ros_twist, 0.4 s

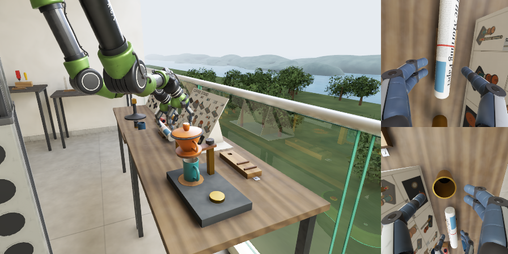R 548 112 147, 0 0 -100, -96 28 0, 75, tips 0 -47 145, 12 46 147, -12 46 147. L 597 333 93, 7 27 -96, 97 -24 0, 65, tips 0 42 145, 12 -40 146, -12 -40 146. Base. Camera -18 -744 471, 56 77 -31, 80 -59 -1

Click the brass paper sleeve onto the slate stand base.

right_twist: {linear: {x: 0.000, y: 0.000, z: -0.003}, angular: {x: 0.00, y: 0.00, z: 0.00}}
right_gripper: {position: 0.075}
right_thumb: {thumb_x: 0.000, thumb_y: 0.000, thumb_z: 0.000}
right_index: {index_x: 0.000, index_y: 0.000, index_z: 0.000}
right_middle: {middle_x: 0.000, middle_y: 0.000, middle_z: 0.000}
left_twist: {linear: {x: 0.000, y: 0.000, z: 0.000}, angular: {x: 0.00, y: 0.00, z: 0.00}}
left_gripper: {position: 0.065}
left_thumb: {thumb_x: 0.000, thumb_y: 0.000, thumb_z: 0.000}
left_index: {index_x: 0.000, index_y: 0.000, index_z: 0.000}
left_middle: {middle_x: 0.000, middle_y: 0.000, middle_z: 0.000}
cmd_vel: {linear: {x: 0.000, y: 0.000}, angular: {z: 0.000}}
